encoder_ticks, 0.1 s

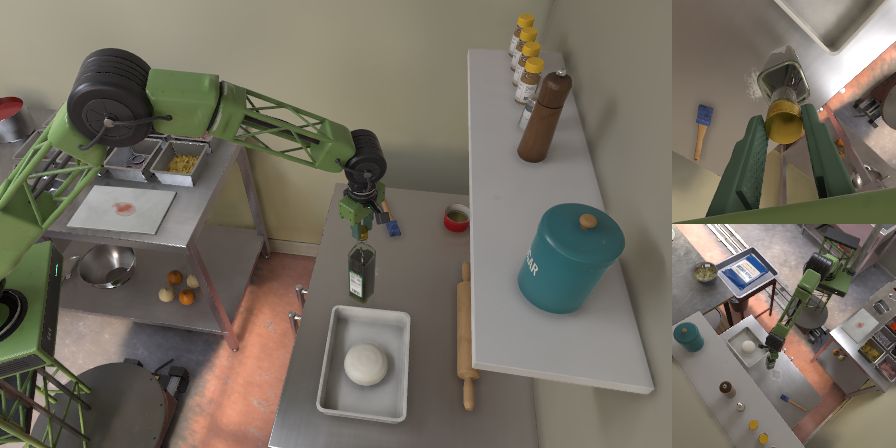R joints 8 45 76 0 58 53, 990 -137 280, 0 0 -100, -87 -48 0, 31. Torso joints 742. Camera 743 -812 1141, 17 63 -75, 95 -30 -4
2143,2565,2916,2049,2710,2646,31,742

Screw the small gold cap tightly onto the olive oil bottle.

2143,2571,2921,2049,2700,2800,0,742
